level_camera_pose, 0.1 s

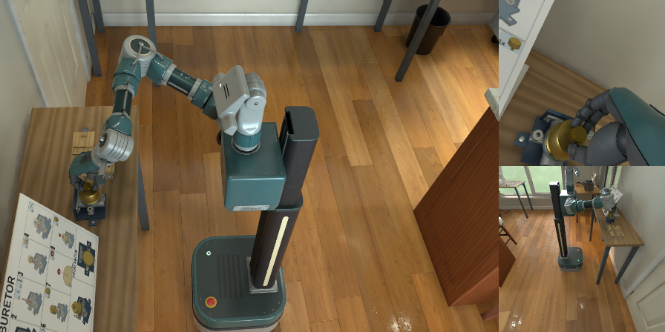R -359 1212 778, 0 100 -1, -99 1 11, 19, tips 15 30 125, 25 64 126, 6 62 125, -10 43 56, -22 42 51. Base. Camera 2193, 8 81 59, 100 -9 0
R410803444500600499401501511019t500500500i500500500m500500500r500500500l500500500 B500500500

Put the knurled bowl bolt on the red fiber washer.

R410803445501600498408500461025t500496500i500504500m500505500r500498502l500499501
